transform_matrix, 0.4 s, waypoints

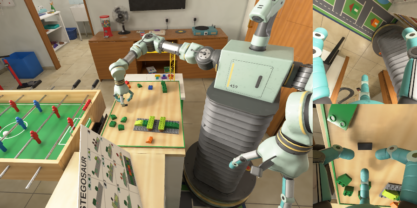R 273 -639 42, 0 0 -100, -13 99 0, 44, tips 0 -30 133, 26 15 132, -26 15 133. L 529 137 261, 0 0 -100, 0 -100 0, 142, tips 0 82 147, 71 -41 147, -71 -41 147. Base. Camera 862 31 708, -64 -45 -62, -54 84 -5
right matrix: -0.991 -0.134 -0.001 0.273 -0.134 0.991 0.002 -0.639 0.001 0.002 -1.000 0.042; gripper: 0.044; thumb: 0.000 -0.030 0.133; index: 0.026 0.015 0.132; middle: -0.026 0.015 0.133
left matrix: 1.000 0.001 0.003 0.529 0.001 -1.000 0.002 0.137 0.003 -0.002 -1.000 0.261; gripper: 0.142; thumb: 0.000 0.082 0.147; index: 0.071 -0.041 0.147; middle: -0.071 -0.041 0.147
base: 0.000 0.000 0.000

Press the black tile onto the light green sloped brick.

right matrix: -0.991 -0.134 -0.001 0.274 -0.134 0.991 0.002 -0.640 0.001 0.002 -1.000 0.013; thumb: 0.000 -0.031 0.133; middle: -0.027 0.015 0.133
